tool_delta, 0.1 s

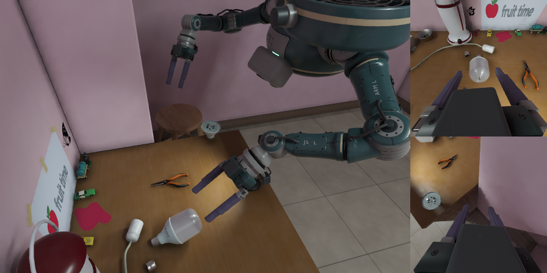R -115 503 922, -28 82 -49, -85 3 53, 46. L -3 562 415, -74 61 -28, -37 -2 93, 80. Camera 678, 0 64 77, 100 0 0

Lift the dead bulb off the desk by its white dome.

R499500501500500500500 L497500503
